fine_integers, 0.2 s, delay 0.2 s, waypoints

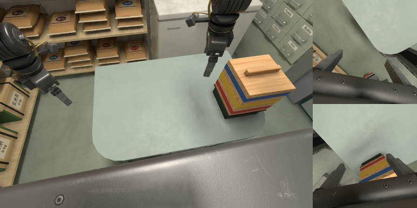R 467 -264 308, 0 -4 -100, 94 -35 1, 107. L 460 280 261, 0 -1 -100, -76 -65 0, 110. Camera 115 -11 687, 48 -9 -87, -18 -98 0
46665,-26434,30824,25583,17750,-343,10673,46019,28004,26086,28430,-13203,102,11000

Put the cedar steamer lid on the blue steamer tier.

46798,-23637,30410,26201,17179,-68,10973,45987,28003,26140,28420,-13206,116,11000
